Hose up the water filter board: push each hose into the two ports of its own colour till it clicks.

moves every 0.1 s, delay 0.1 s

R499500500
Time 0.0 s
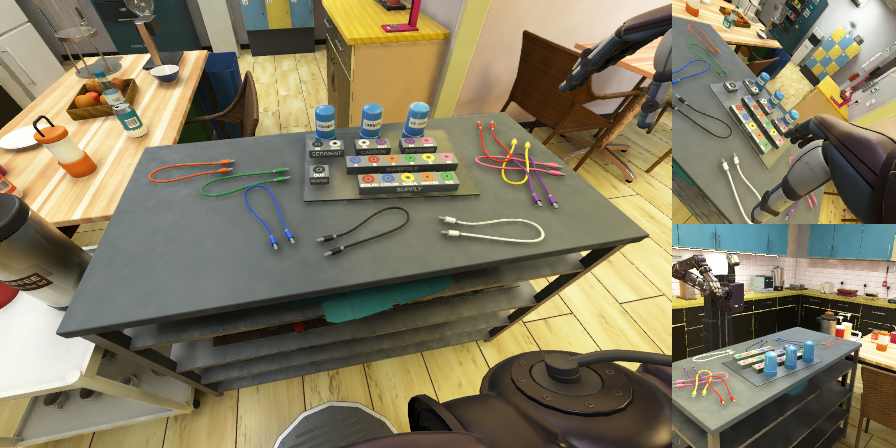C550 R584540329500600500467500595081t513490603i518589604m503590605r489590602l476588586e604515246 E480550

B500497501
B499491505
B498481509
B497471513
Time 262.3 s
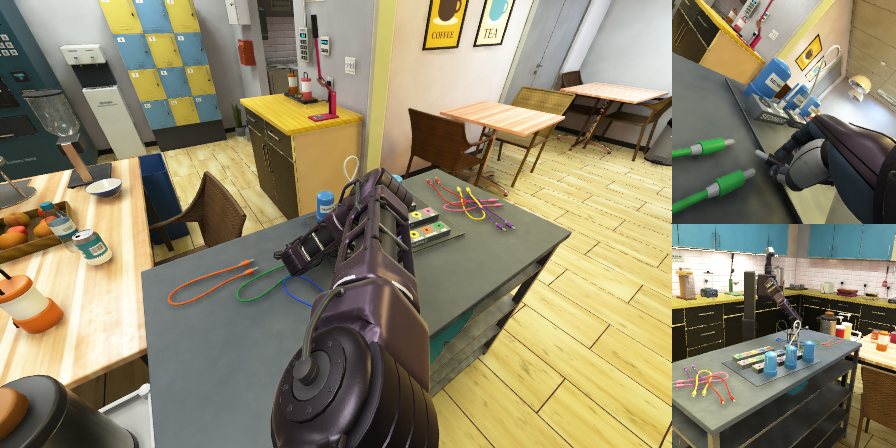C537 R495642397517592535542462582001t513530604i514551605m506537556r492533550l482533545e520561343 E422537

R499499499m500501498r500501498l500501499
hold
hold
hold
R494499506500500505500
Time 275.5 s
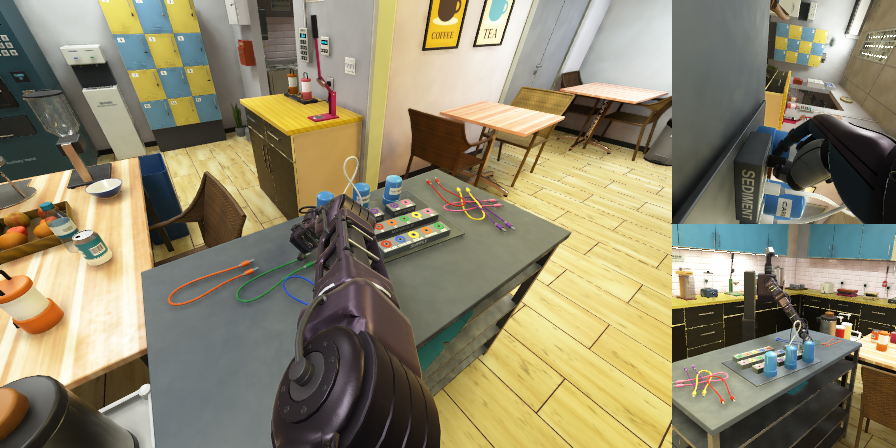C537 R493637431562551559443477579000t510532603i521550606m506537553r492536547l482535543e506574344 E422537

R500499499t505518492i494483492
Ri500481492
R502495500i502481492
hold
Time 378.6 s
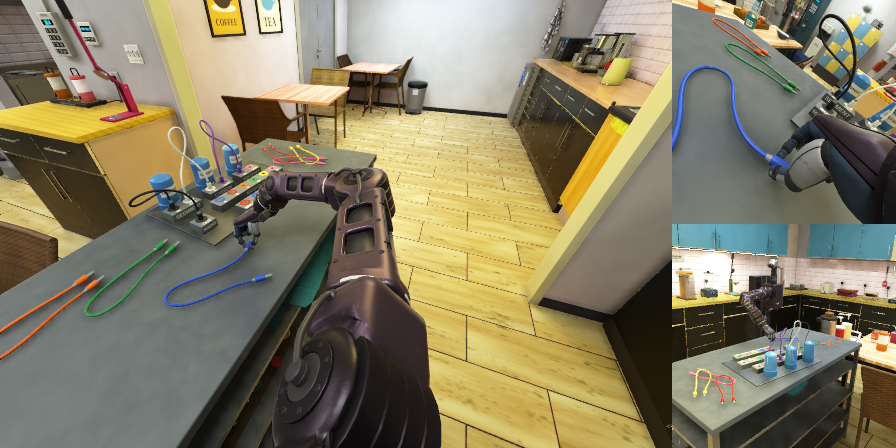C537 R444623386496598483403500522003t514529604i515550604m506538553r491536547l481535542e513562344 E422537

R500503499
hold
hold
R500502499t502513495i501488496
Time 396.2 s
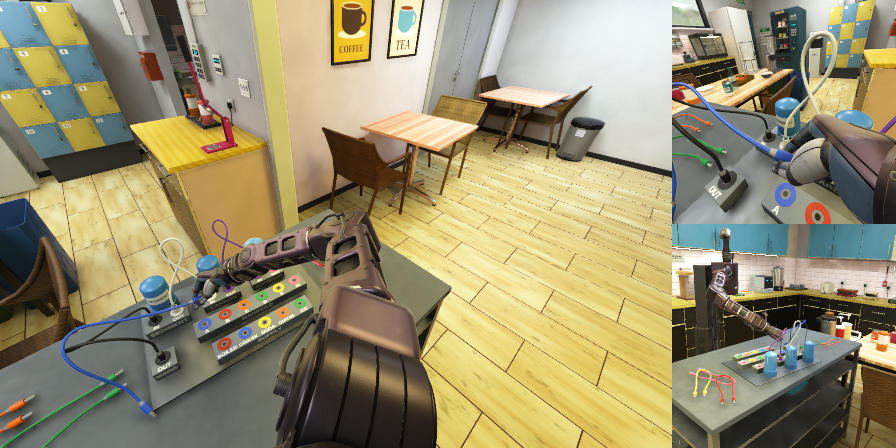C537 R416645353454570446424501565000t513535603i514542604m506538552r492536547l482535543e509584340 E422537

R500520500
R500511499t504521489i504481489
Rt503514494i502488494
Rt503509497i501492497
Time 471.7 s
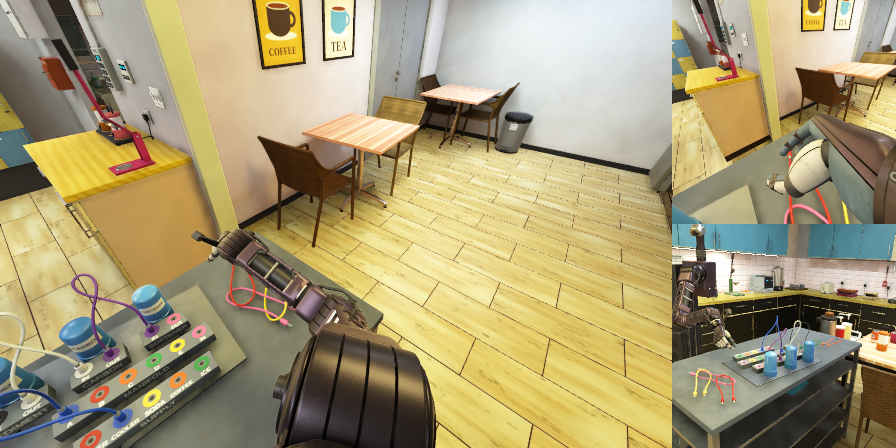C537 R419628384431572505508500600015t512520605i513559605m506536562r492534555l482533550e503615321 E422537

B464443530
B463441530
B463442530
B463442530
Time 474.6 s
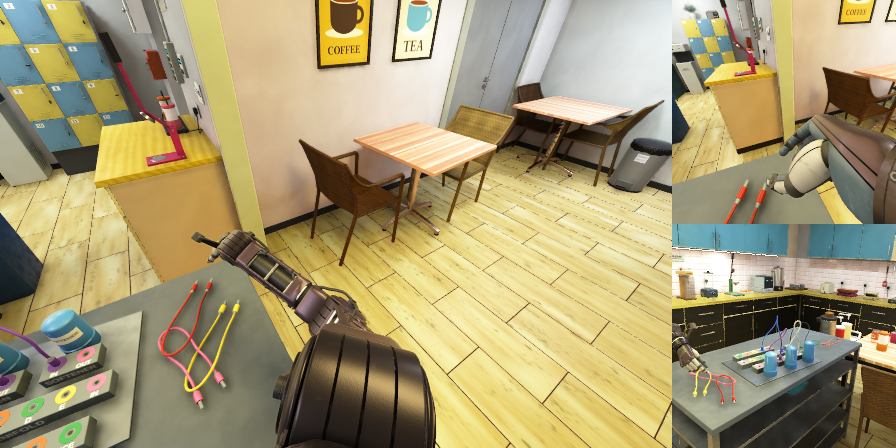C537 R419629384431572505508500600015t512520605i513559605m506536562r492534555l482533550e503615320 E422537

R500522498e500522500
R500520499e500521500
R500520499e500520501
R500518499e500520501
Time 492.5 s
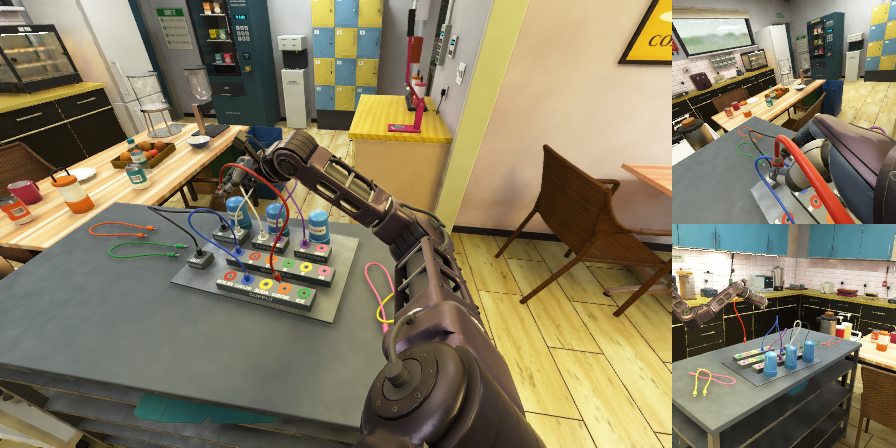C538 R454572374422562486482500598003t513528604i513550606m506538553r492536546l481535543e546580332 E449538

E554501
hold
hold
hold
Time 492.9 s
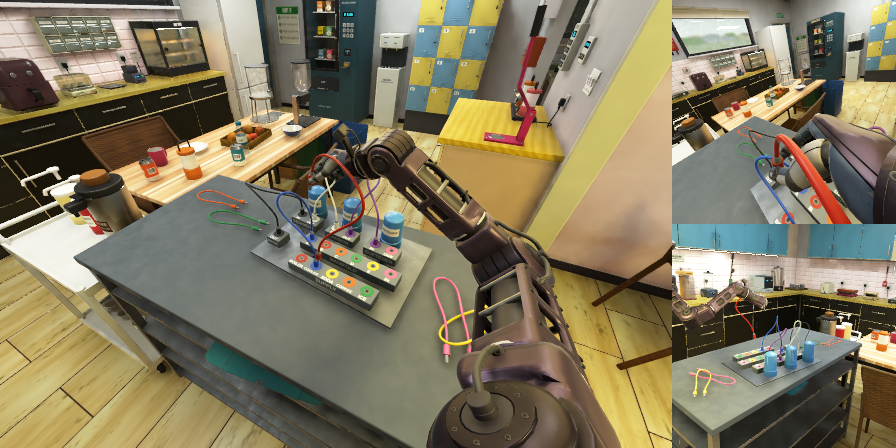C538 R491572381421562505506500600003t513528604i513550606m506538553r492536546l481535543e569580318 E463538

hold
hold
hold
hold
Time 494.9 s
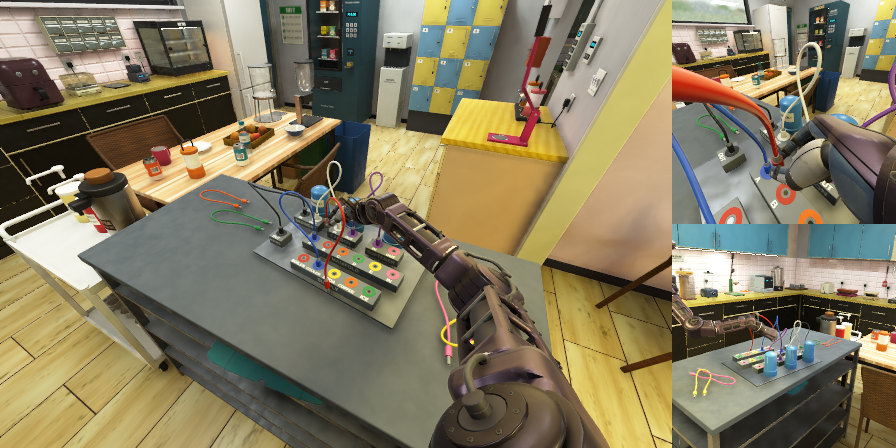C538 R498621400431572504506500600002t513529604i513550606m506538553r492536546l481535543e561594316 E463538

R501525503
R500515500
R500506499t503525489i505476489
R500501499t501517494i503483494
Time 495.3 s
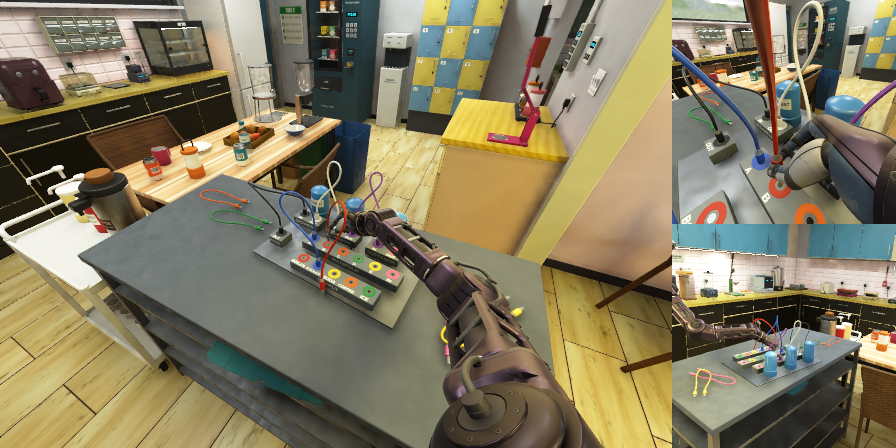C538 R498629402431572505507500600002t515529604i513549606m506538553r492536546l481535543e558597316 E463538

Rt500513495i502487495
hold
Rt500513495
hold
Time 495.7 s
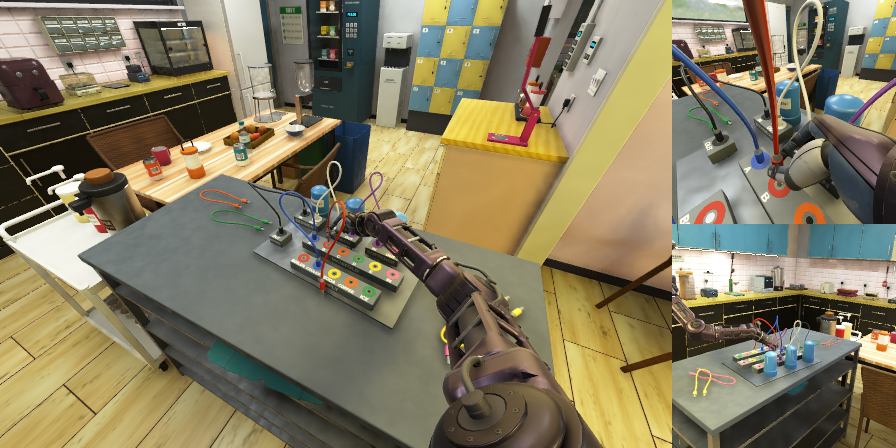C538 R498629402431572505507500600002t515529604i513550606m506538553r492536546l481535543e558597316 E463538

hold
R500498499
hold
hold
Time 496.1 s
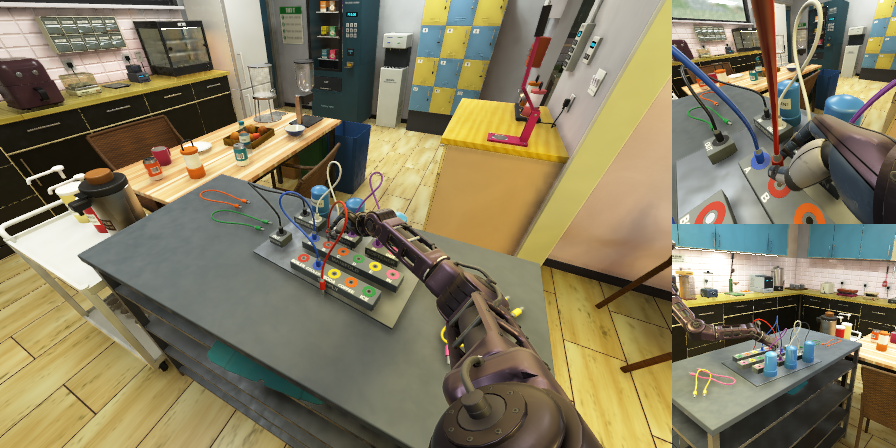C538 R498629402431572505507500600003t515529604i513550606m506538553r492536546l481535543e558597316 E463538

hold
R500501498501500500500t499514496i502486495
R500503498502500500500
R499504497503500501500
R499505497504500501500
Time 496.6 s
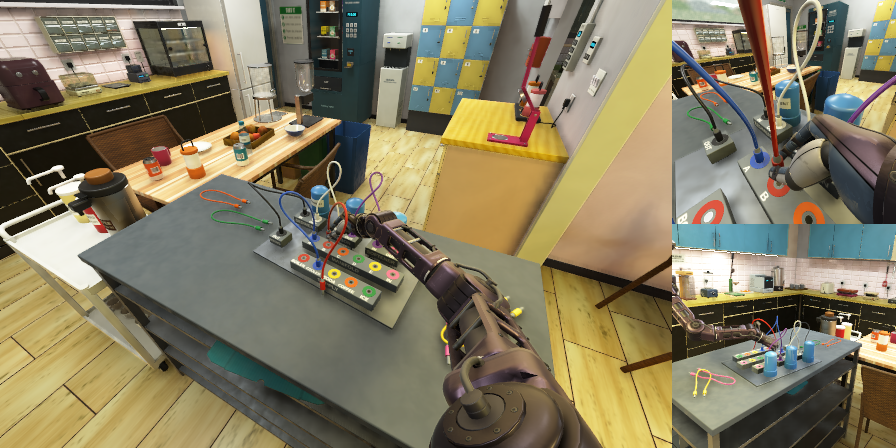C538 R498630402431572506507498600003t513529605i513550606m506538553r492536546l481535543e558598316 E463538

R499505497505500500500
R499504498505500500500
R499503498
R499503498
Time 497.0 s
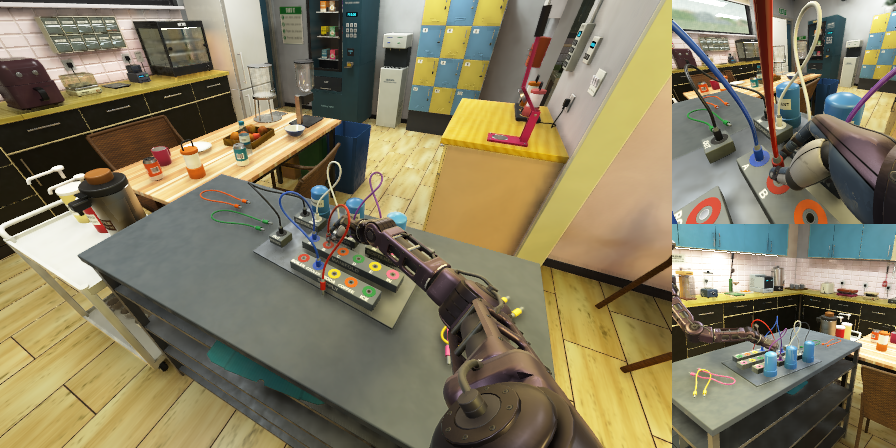C538 R498632401430571511507492599003t512529605i513550606m506538553r492536546l481535543e559600314 E463538

R499503499
R499503499
R500504499500500500500t503516494i503484494
R500506499t502518493i503482493
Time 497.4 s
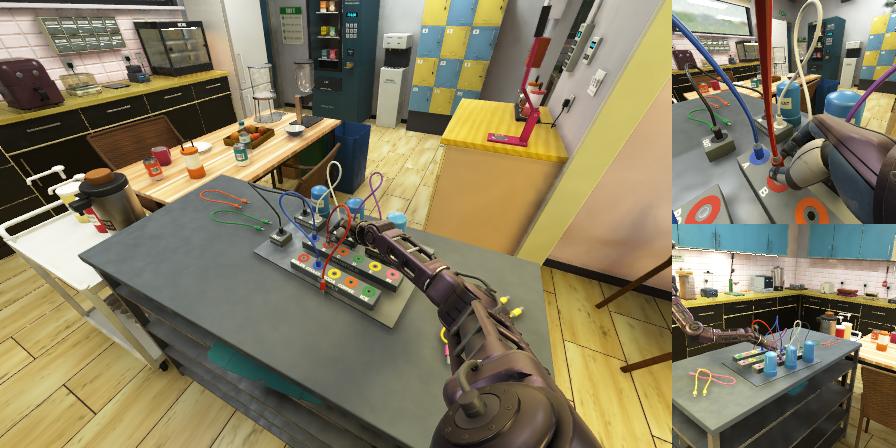C538 R498633402430570511507491599003t513529605i513550606m506538553r492536546l481535543e558600314 E463538

Rt502521491i504479491
Rt501523490i504476490
Rt502525488i505474487
Rt502527487i506471486
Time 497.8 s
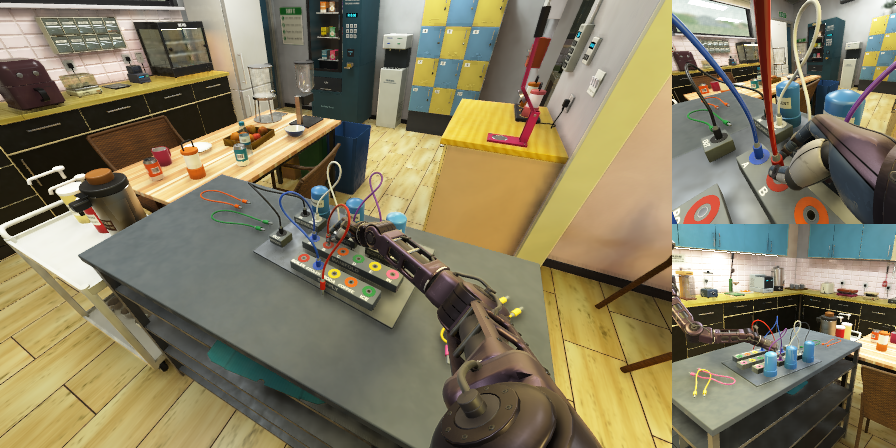C538 R498633402429570511507491599002t514530604i514550606m506538553r492536546l481535543e558601314 E463538

Ri505471485
R499503499
R500499499
R500496498
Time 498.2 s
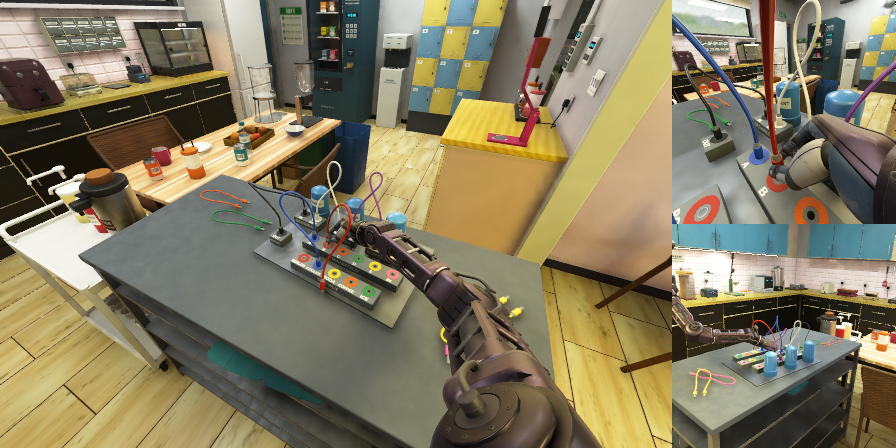C538 R498633402430570511507491599001t514530604i513550606m506538553r492536546l481535543e558601314 E463538

R499494497
R498493495t503522490i505476488
Rt502514495i503483494
Rt501513496i502485495
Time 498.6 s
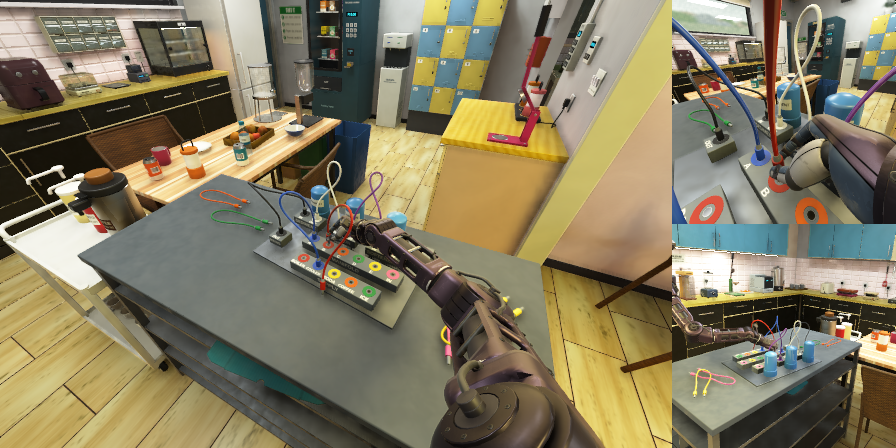C538 R498631400430570511507492599002t513529604i513550606m506538553r492536546l481535543e560600313 E463538

hold
hold
Rt502514495
hold
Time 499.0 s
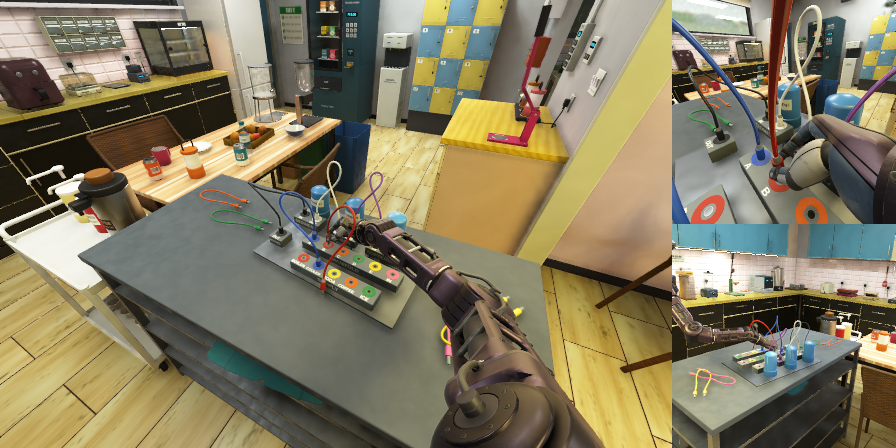C538 R498631400430570511507492599003t512529605i513550606m506538553r492536546l481535543e560600313 E463538

hold
R499500499
R499502498
R499503498
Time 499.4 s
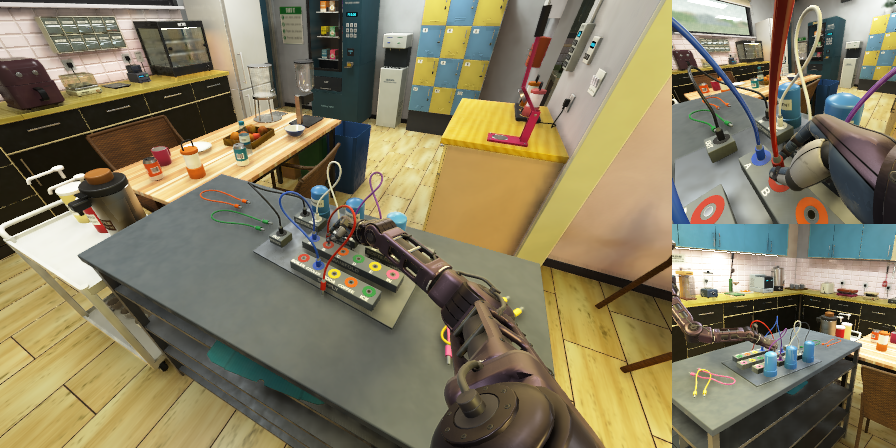C538 R498631400430570511507492599003t512529604i513550606m506538553r492536546l481535543e560600313 E463538

R499503499
R499503499
R500503499
R500503500498500500500
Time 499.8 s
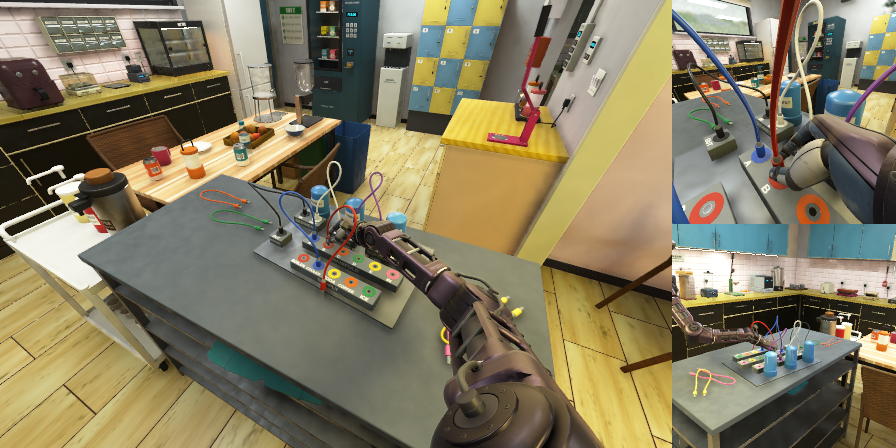C538 R498633400430570511507492599003t512529604i513550606m506538553r492536546l481535543e559601313 E463538

R500502501494500501500
R500501502492500502500
R501502502491500502500
R500502501494500501500
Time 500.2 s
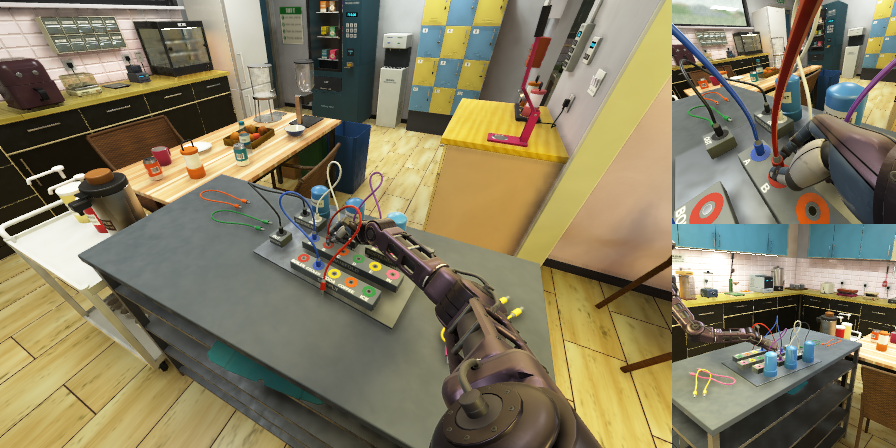C538 R498634401428569505507500600003t513529604i513550606m506538553r492536546l481535543e557600315 E463538

R499501500497500500500i503485494
Rt502517494i503482493
Rt502520492i504480491
Rt503524490i505477490
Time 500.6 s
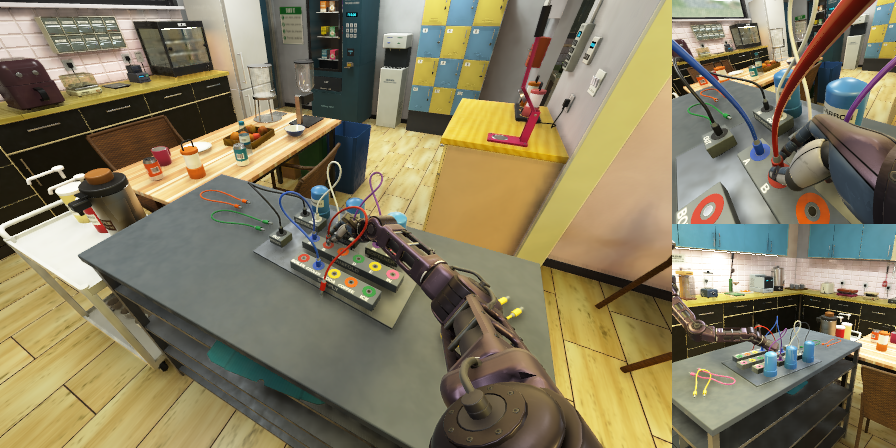C538 R498634402428569502507505600003t513529605i513550606m506538553r492536546l481535543e556599316 E463538

Rt503525489i505476488
Rt503527487i505474487
Rt504531484i506470483
R500501498
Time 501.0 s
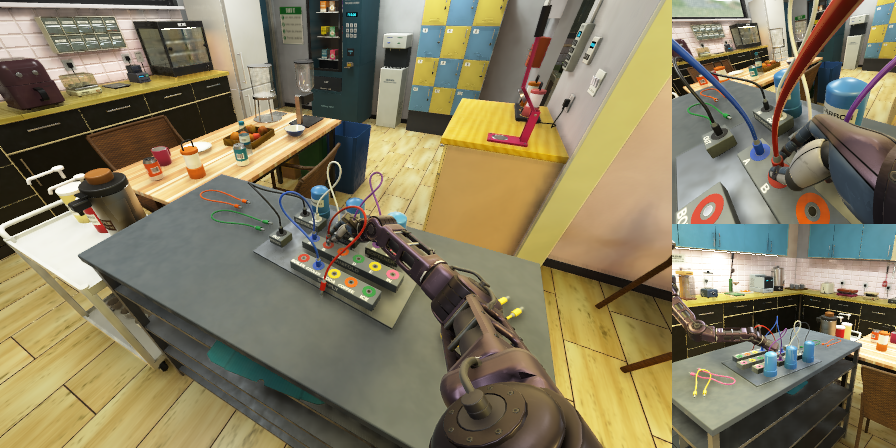C538 R498634402428569502507505600002t513529604i513549606m506538553r492536546l481535543e556599316 E463538

R500501498501500499500
R500504498
R500506498
R499508498
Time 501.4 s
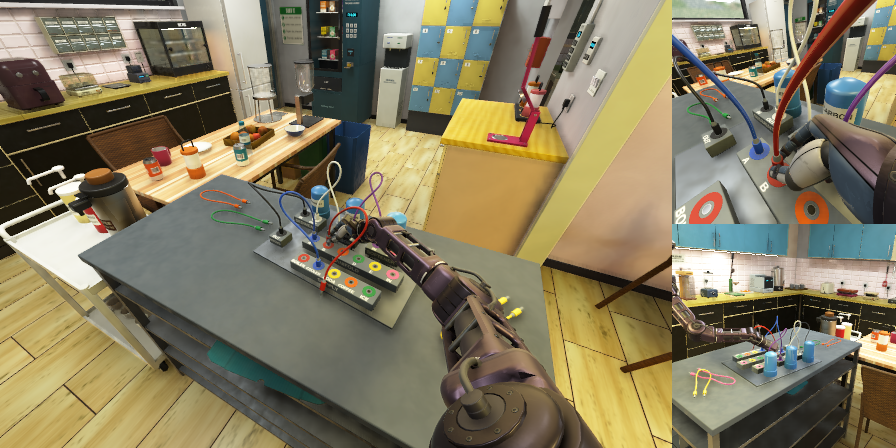C538 R498635401428569503507503600001t513530604i514549606m506538553r492536546l481535543e556599316 E463538

R499509498
R499509497
R499511497
R499513497
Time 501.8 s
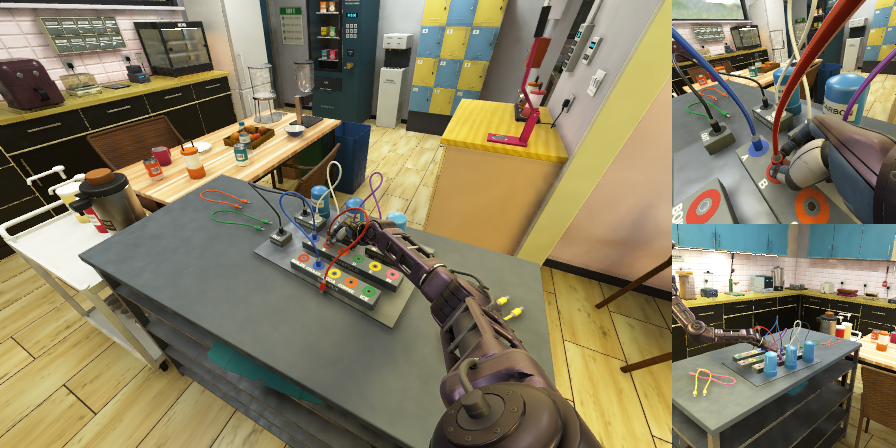C538 R498636402428569503507503600001t514530604i514550606m506538553r492536546l481535543e556600316 E463538

R499514497i506468482
hold
hold
hold
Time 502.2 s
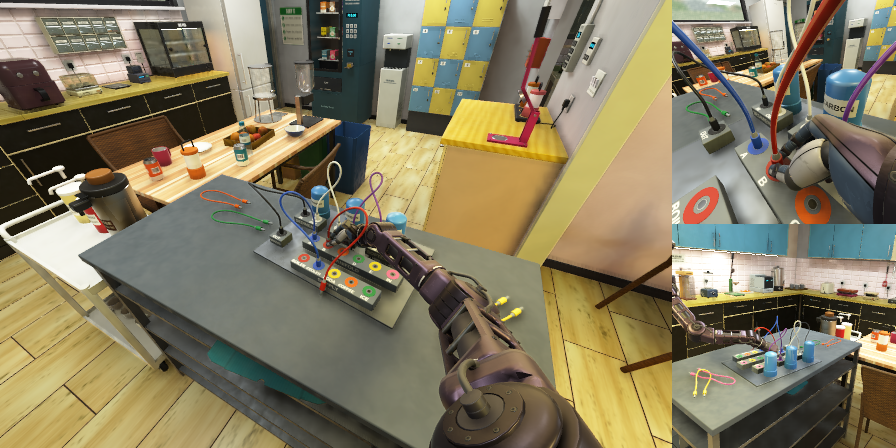C538 R498638402428569503507502600001t515530604i514550606m506538553r492536546l481535543e555601316 E463538

hold
R500505498t501527487i505470484e502497501
R500501498t501525489i505472486
R500498499t501523490i505473487
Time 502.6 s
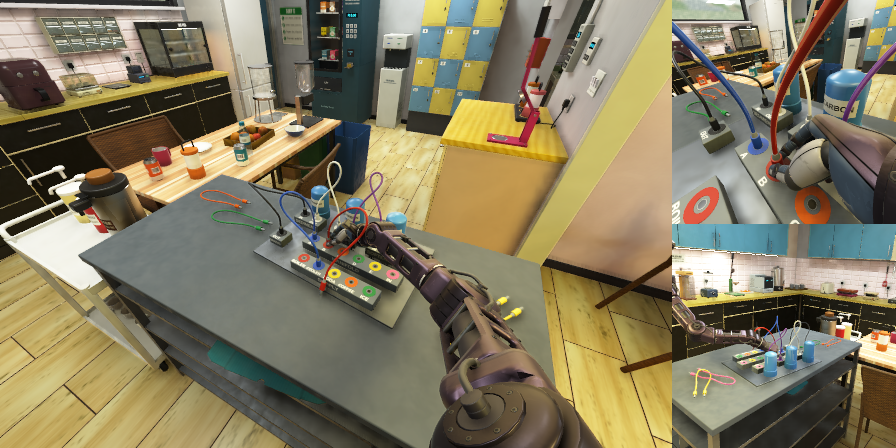C538 R498637402428569503507503600001t515530604i514550606m506538553r492536546l481535543e556600316 E463538

R500495499t501523490i504474488
Rt502522490i504476488
R501496498i505476489
Rt503522491i504477489
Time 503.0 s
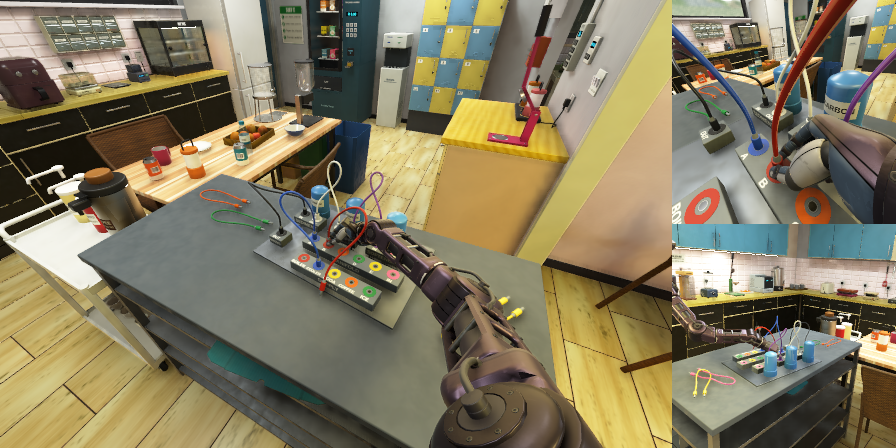C538 R498637401428570502507504600002t513529604i514550606m506538553r492536546l481535543e556599315 E463538

hold
Rt502516494i503482493
Rt501506498i501494498
Rt500499500i500501500
Rt500497500i500503500
R501497499t500495500i499504500
Rt500492500i499507499m500499504r500499503l501498502
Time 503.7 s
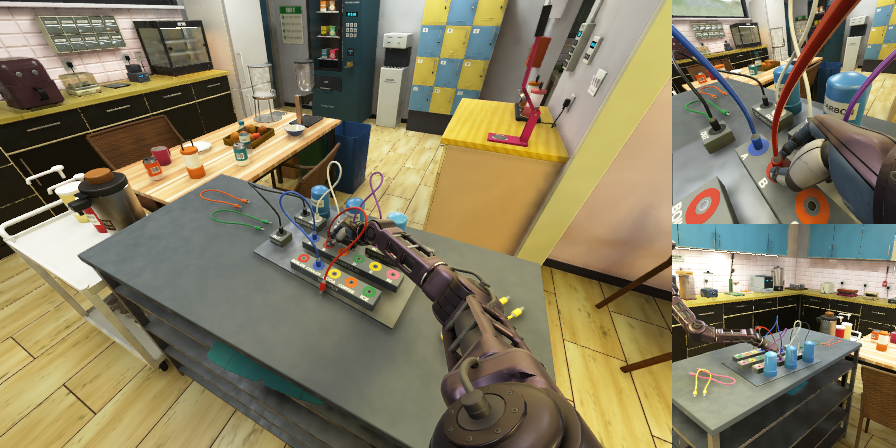C538 R498636401428570502507504600006t512527604i513553606m506538553r492536546l481535543e556599315 E463538

Rt500495500i500505499l500499502
Ri500502499m500499507r500498506l500499504
Rt500498500i500502500r500499503l500499502
R500498498499498497500i500501500m499500505r500498503l501498503
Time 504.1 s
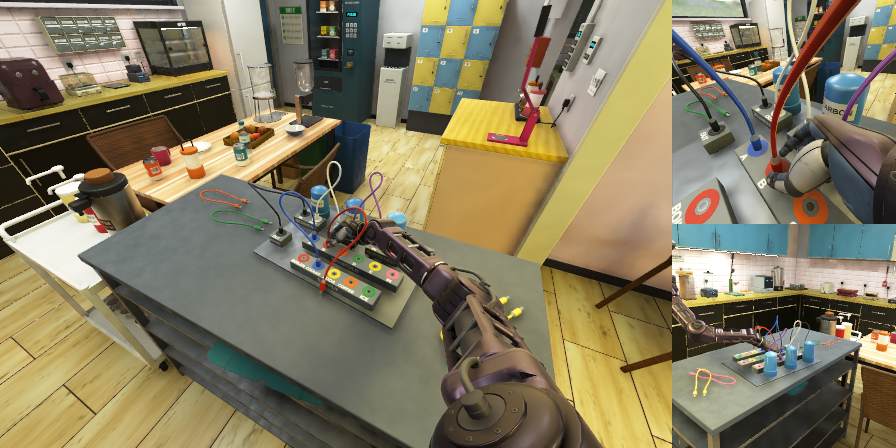C538 R498636401428570502507504600013t512521604i513558605m506536558r492534551l481534546e556599316 E463538

R501498498498496493500m499500502r500499503l501499503
R503497498498494489500m500500502l501500503
R503496497498492487500
R504497496497492486500r500500501
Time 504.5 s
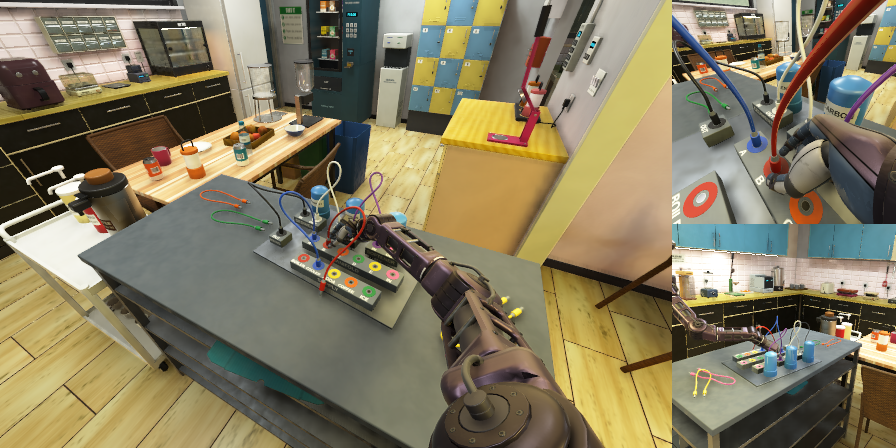C538 R499636401435576497502506600015t512520604i513559605m505536561r492533554l482532549e556597317 E463538

R504497496496492486500r500501501
R505497496496493486500
R506497495496494486500
R507497494495495486500
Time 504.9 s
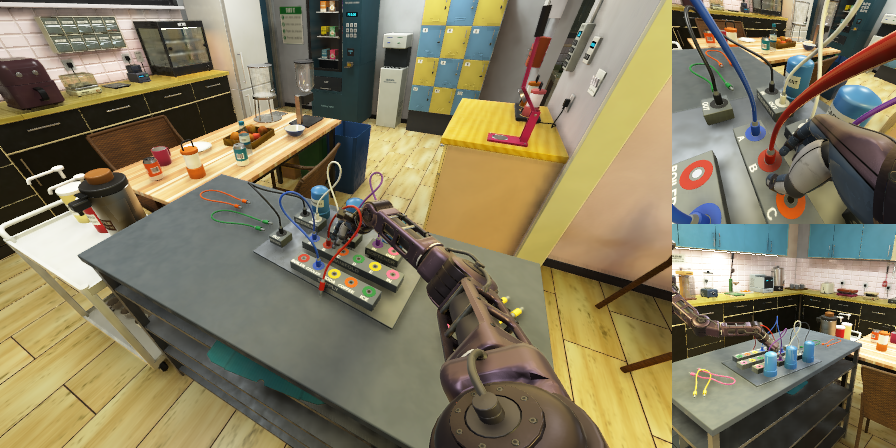C538 R502635399452587486492512599015t512520604i513559605m506536562r492534555l482533550e554592321 E463538

R508497494494496486500
R507497495495497487500
R506497495496498490500
R503498496498499494500
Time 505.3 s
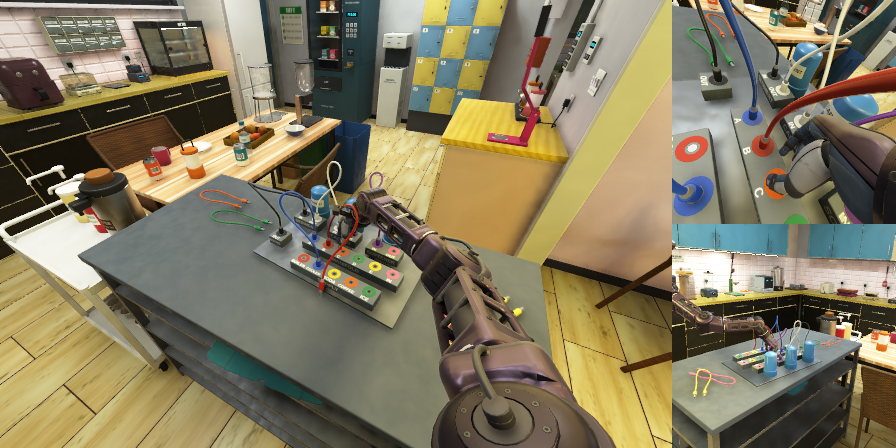C538 R506635397471593477490521597015t512520604i513559605m506536562r492534555l482533550e551588324 E463538

R501499498
hold
hold
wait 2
R500499498 B501501500
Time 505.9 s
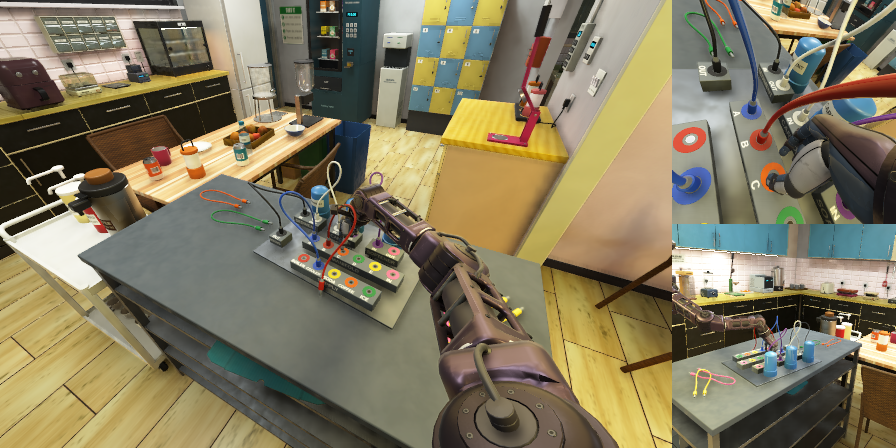C538 R507634396476594475490523597015t512520604i513559605m506536562r492534555l482533550e550587324 E463538

R501499497 B502501499
R502499497500499500500 B503502499
R502499498 B504502499
R502499497 B504503498
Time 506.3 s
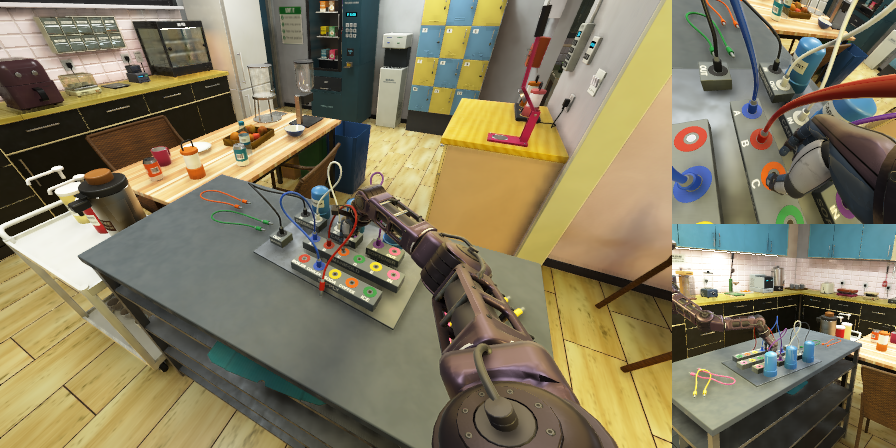C538 R508634396477594475489524597015t512520604i513559605m506536562r492534555l482533550e551587324 E463538

R502499496 B505503498
R504499496 B506504498
R504500496 B507504497
R504500496500499500500 B507505497
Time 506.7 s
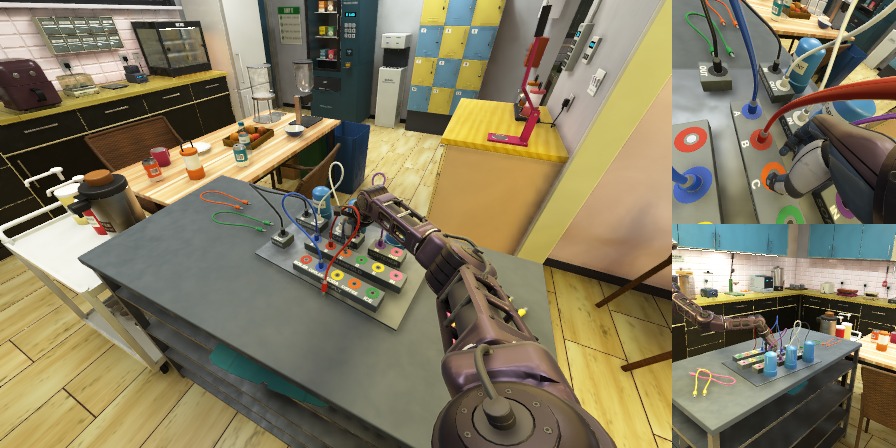C538 R509634395477594475489524597015t512520604i513559605m506536562r492534555l482533550e553587323 E463538

R505499495 B508505497
R505499495500499500500 B508505497
R505499495 B509506496
R506499495 B510507496
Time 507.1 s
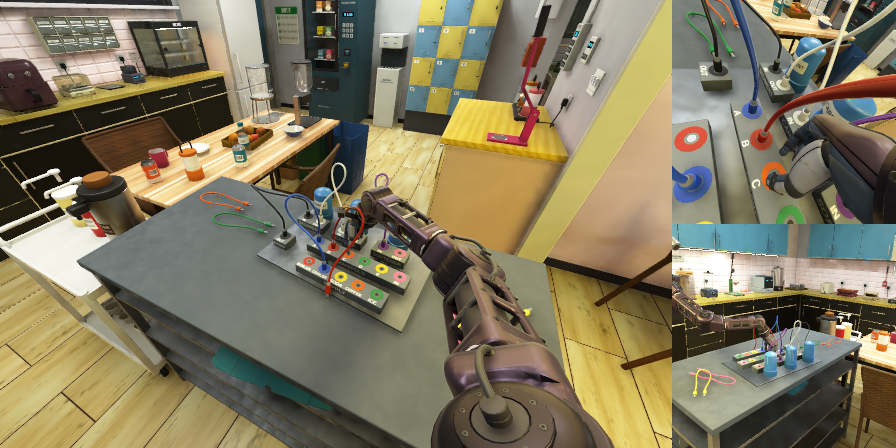C538 R511634393477594474488524596015t512520604i513559605m506536562r492534555l482533550e556587322 E463538

R506499494500499500500 B511507496
R506500494 B511507496
R507500494500499500500 B511507495
R508499494500499500500 B511507495
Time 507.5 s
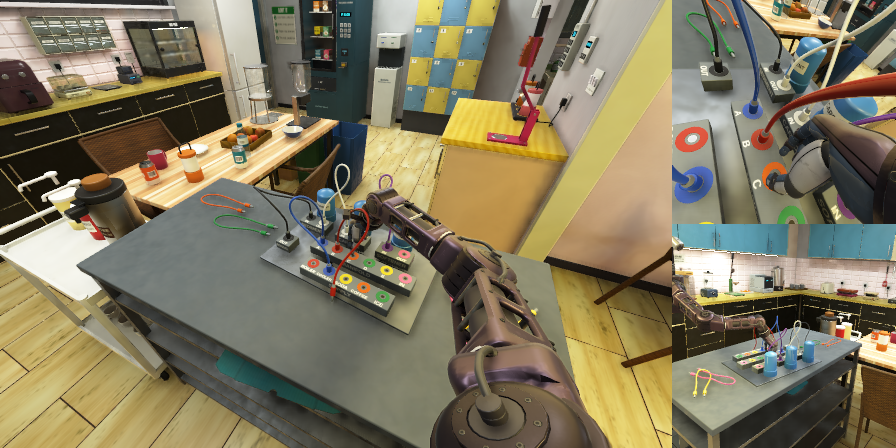C538 R514634391477594474487524596015t512520604i513559605m506536562r492534555l482533550e560587321 E463538

R508499493500499500500 B512508495
R508499493500499500500 B513508495
R508499493500499500500 B514509495
R507499494500499500500 B513509495
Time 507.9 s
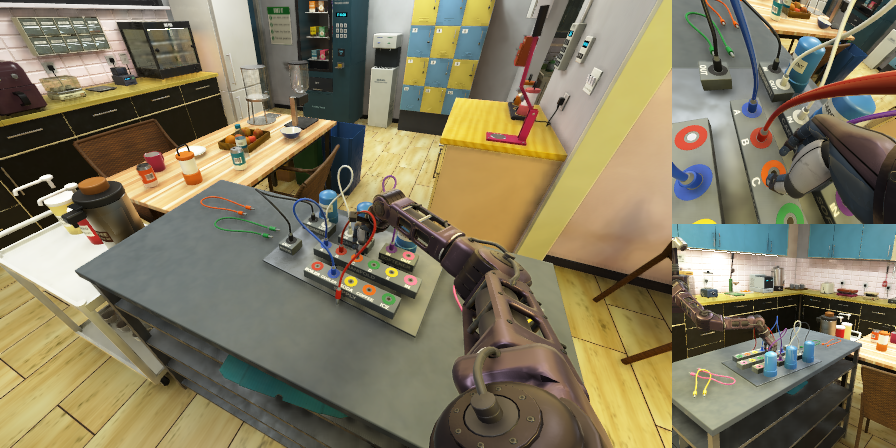C538 R517634389477594474485523596015t512520604i513559605m506536562r492534555l482533550e564586319 E463538

R509500494500499500500 B513509495
R509499493500498500500 B514508494
R510499493 B515509494
R509500494500499500500 B514509494
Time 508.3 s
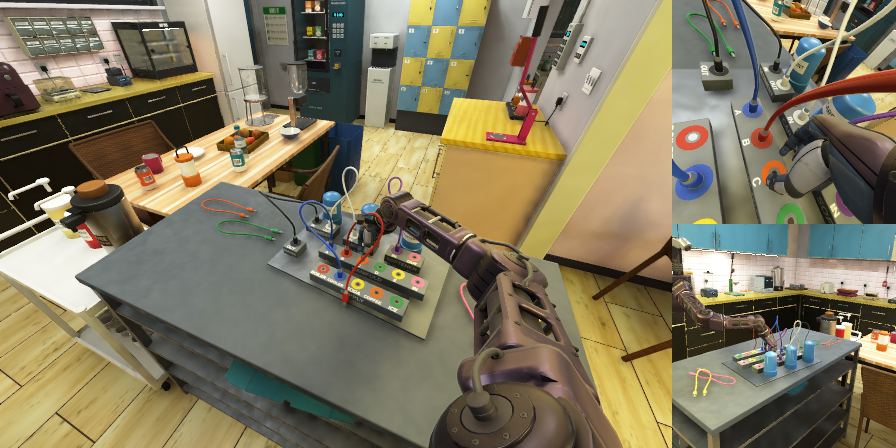C538 R522634386478594473483523596015t512520604i513559605m506536562r492534555l482533550e569585317 E463538

R508500493500499500500 B514509495
R509499492500499500500 B514509495
R509499493500499500500 B515510494
R509499493500499500500 B515510494
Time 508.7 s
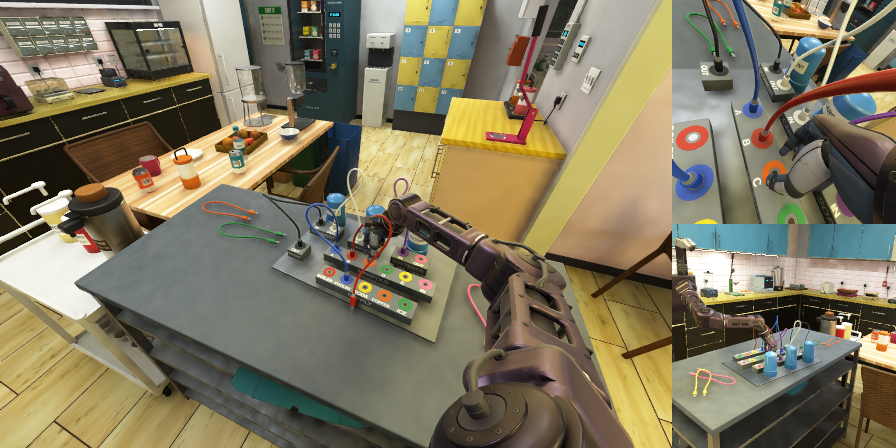C538 R526634384478594473482523596015t512520604i513559605m506536562r492534555l482533550e573583315 E463538

R509499494500498500500 B514509494
R509499494 B514509494
R510499494500499500500 B514509494
R509499493 B514509495
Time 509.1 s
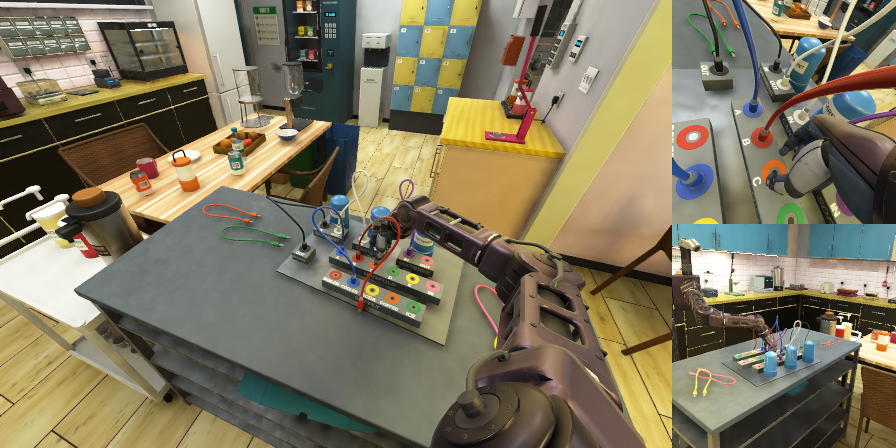C538 R529634382479594473480523595015t512520604i513559605m506536562r492534555l482533550e577581313 E463538

R509500493500499500500 B514509495
R508500494500499500500 B514509495
R508499495500498500500 B513508495
R508499495 B512508495
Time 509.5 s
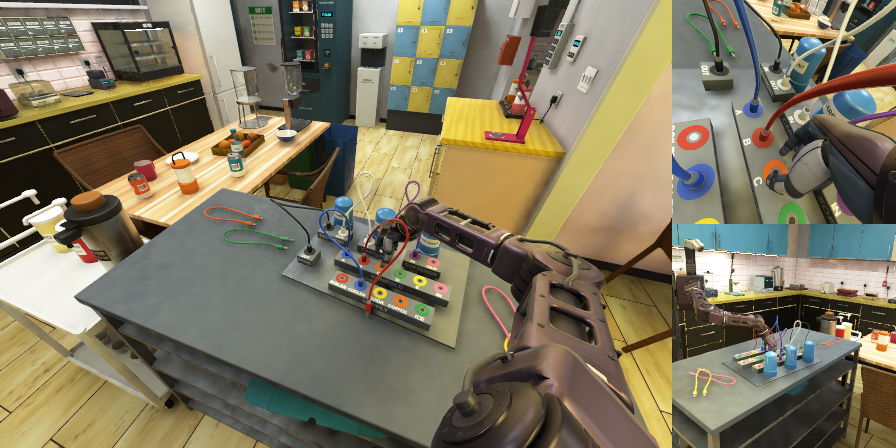C538 R533634379479594472479523595015t512520604i513559605m506536562r492534555l482533550e581578311 E463538

R509499494 B512508495
R508499494500499499500 B512508495
R507499495 B512507495
R507500495500499500500 B511507496
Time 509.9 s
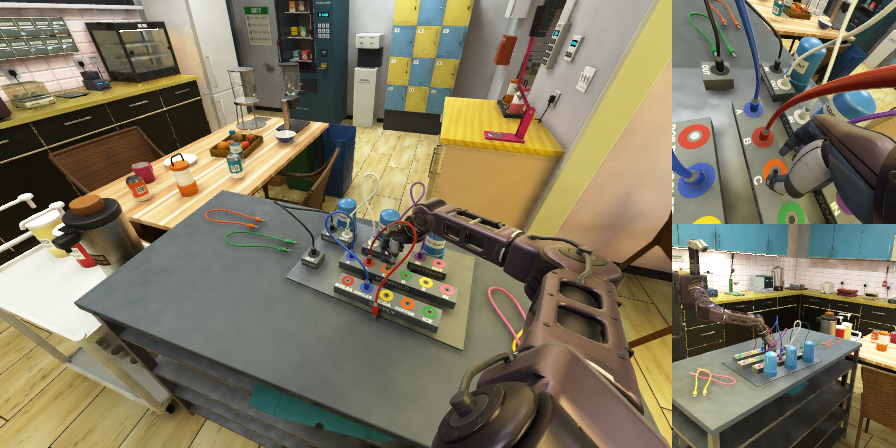C538 R538634377480594472477523594015t512520604i513559605m506536562r492534555l482533550e583575309 E463538

R506500495 B511507496
R506499495500499500500 B510507496
R505499496 B509506496
R506499497500499500500 B508505497
